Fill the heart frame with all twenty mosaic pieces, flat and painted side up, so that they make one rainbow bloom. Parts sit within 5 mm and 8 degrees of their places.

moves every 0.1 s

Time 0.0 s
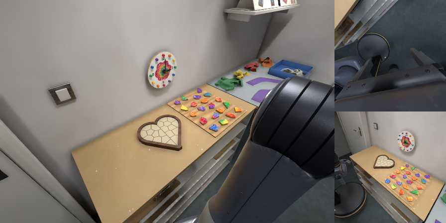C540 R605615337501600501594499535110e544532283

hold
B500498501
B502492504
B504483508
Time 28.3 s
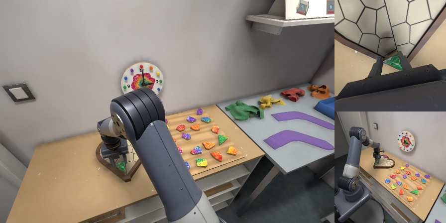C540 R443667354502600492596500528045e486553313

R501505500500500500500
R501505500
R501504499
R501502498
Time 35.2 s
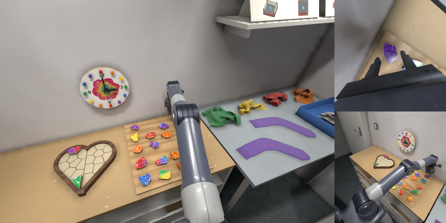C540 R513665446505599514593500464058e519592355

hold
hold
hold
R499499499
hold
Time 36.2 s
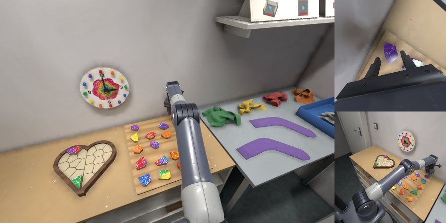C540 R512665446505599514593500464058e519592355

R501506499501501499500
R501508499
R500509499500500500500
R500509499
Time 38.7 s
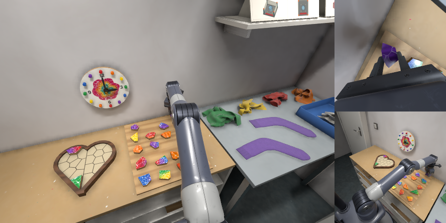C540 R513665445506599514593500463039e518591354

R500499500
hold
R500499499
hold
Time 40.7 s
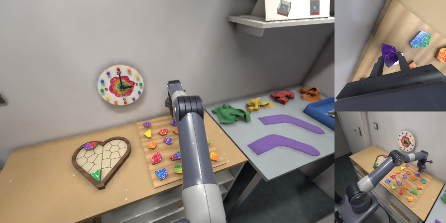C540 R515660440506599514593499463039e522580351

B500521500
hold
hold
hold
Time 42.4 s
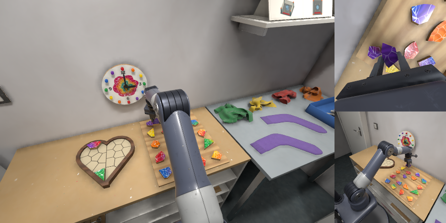C540 R482661422505599515596499472039e504569340

R442499467500495501500
R444499468500495500500
R444499468500495500500
R444499468500496501500
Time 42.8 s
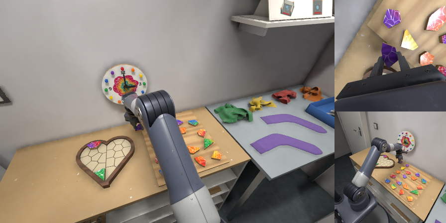C540 R456661407504599516598499480039e492566332

R442499468500496501500
R444499469499495500500
R444499469499495500500
R444499469500495501500
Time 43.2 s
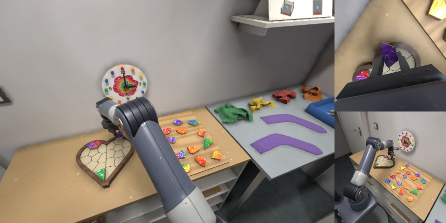C540 R434660395503599515599499486039e480569326

R445499469500495501500
R446500469500495500500
R449500471500496500500
R455501475500496501500
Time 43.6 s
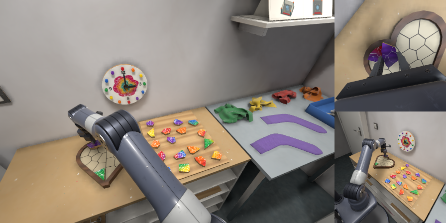C540 R406661380502599515600499494039e467576320

R462503479500496501500
R471505483
R479506488500498500500
R488505492
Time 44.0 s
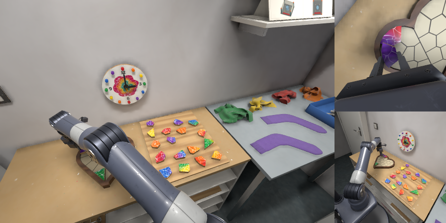C540 R394663373501599515600500497039e460585317

R494503496
hold
hold
hold
hold
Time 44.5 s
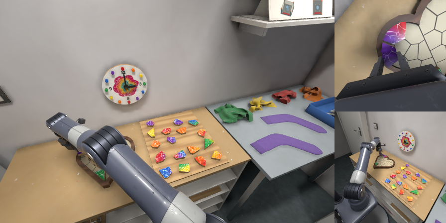C540 R391664371501599515600500498039e459587316

hold
R503499500
hold
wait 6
R501500499
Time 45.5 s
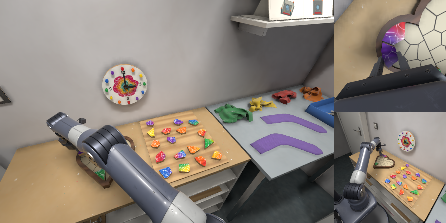C540 R391664371501599515600500498039e459586316

R501502499
R501504499
R501506499501500501500
R501507500
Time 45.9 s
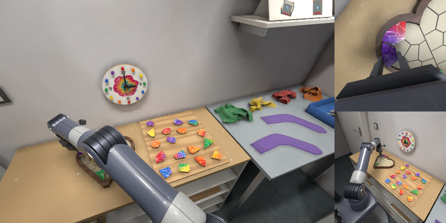C540 R391666371500599516600500498039e459587316

R501505500
R500504500
R500502500
R499501501
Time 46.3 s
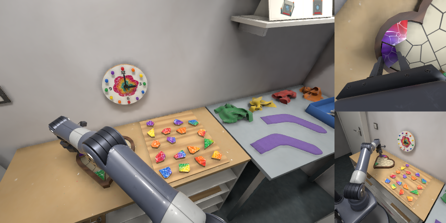C540 R391669371500599516600500498039e458588316

R499499501
R499499500
hold
hold
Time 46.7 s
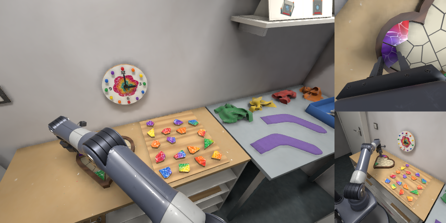C540 R390669372500599516600500498039e458589317

hold
R500499500500500500510
R500499500500500500506
R501499499
hold
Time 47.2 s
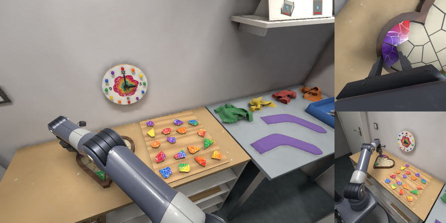C540 R390669372500599516600500499045e458590317

R502498499
R502496500
R503491500
R505487501499501501500
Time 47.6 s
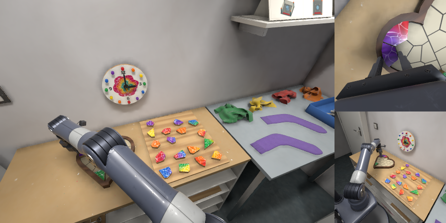C540 R391667372500599516600500499045e458588317

R513486505498505501516
R524488511498510500500
R536491516498516500500
R546495520498520501500
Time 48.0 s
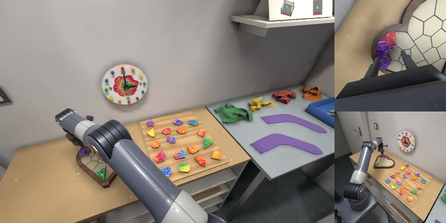C540 R400663377502599513599500484061e464582319

R554498524497522501500
R557499525497524501500
R556499524497524501500
R555499524497524502500
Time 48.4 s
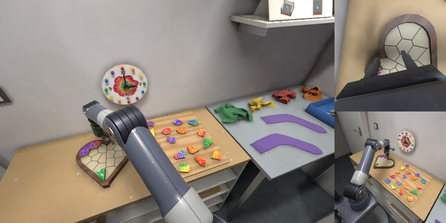C540 R424662388503600507587501450061e475574326

R555499525497524502500
R557499526498524502500
R556499525498524501500
R556498525498524502500
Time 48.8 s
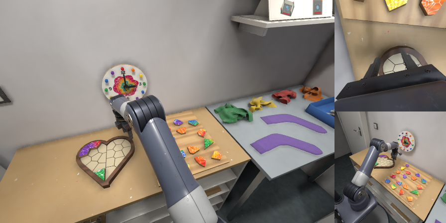C540 R448663399502600502563500422061e488570333

R555499526499524502500
R556500526500524501500
R556500526500524501500
R555499526500524501500
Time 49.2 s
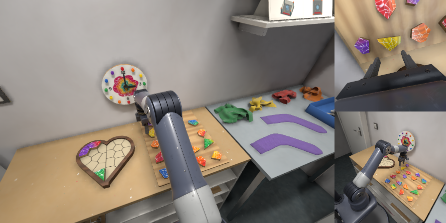C540 R472663411500600500531501405061e501570339

R555499526500524500500
R555499526500524500500
R554500525500524500500
R552500525500523499500
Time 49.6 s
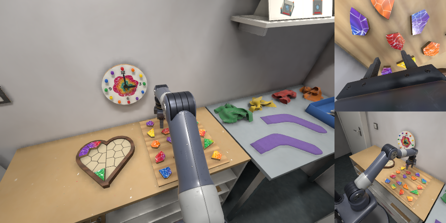C540 R496663423499600500493500400061e513574346

R547500522500521499500
R542502519500519500500
R534503516500515500500
R525505512501511499500
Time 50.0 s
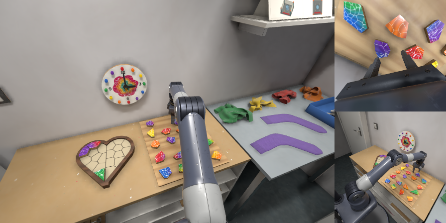C540 R514664432499600500466499406061e521582351

R517505508501508499500
R510502504500505500500
R504501501500502500500
hold
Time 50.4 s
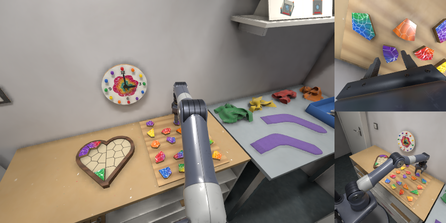C540 R519665435500600500458500409061e524586353

hold
hold
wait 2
R499499499
hold
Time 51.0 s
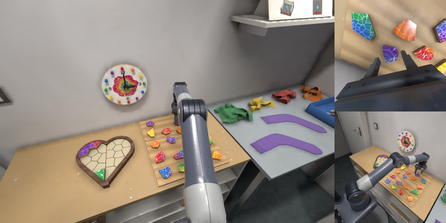C540 R519665435500600500458500409061e524586353

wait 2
R500500499
R499501499500499500500
R498504499500498500500
R497507499500498500500
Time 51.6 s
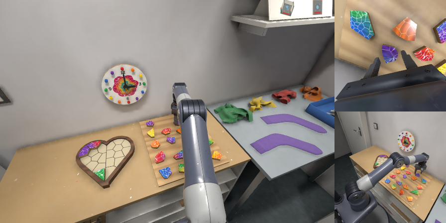C540 R519666435500600500459500409061e523586353

R498509499500498500500
R500509499
R501509499
R500507499
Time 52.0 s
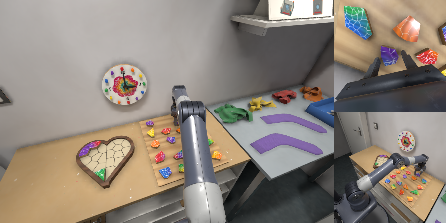C540 R518671435500600500461500408061e523588354

R500505499
hold
hold
R500499499500500500460
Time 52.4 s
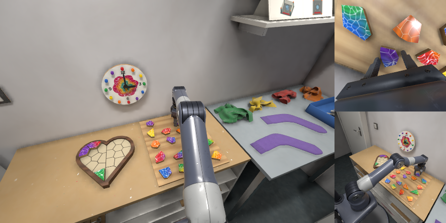C540 R518672434500600500461500408061e523589354

R500500499500500500460
R500500500500500500460
R500499500501500500460
R500499499501500500490
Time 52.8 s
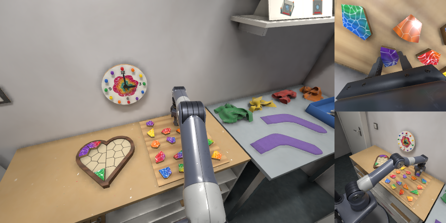C540 R518672435500600501461501408046e523589354

R501499499500500500490
R501499499500500500490
R500497499
R500495499
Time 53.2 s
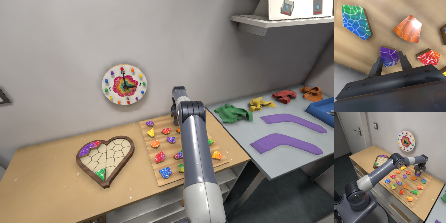C540 R518672435500600501461501408046e523588354

R500492499
R500488499
R500486499
R500487499
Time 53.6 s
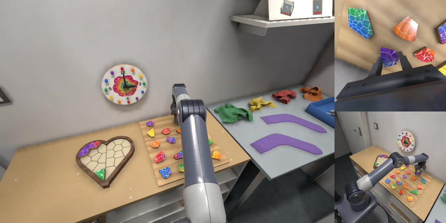C540 R518667434500600501461501408046e523586353

R501490499
R501494500
hold
R500499499
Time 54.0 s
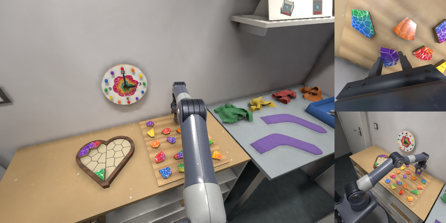C540 R518665435500600500461500408046e523586353

hold
hold
R496497497500497500500
R490495493500493500500
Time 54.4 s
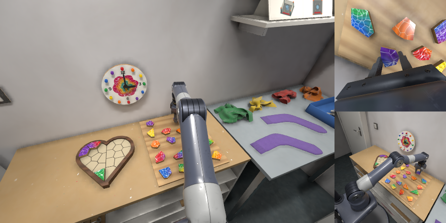C540 R517664434500600501464500407046e523585352

R479491487500486500500
R468489480500478500500
R456491473500470500500
R450494469499465500500
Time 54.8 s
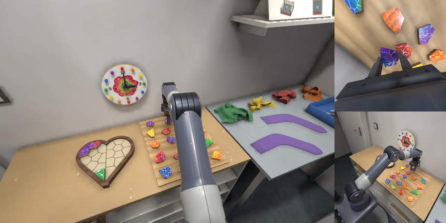C540 R501661424500600501500501400046e516575347

R446497467499462501500
R445498466500461501500
R446499466500462500500
R445499466499461500500
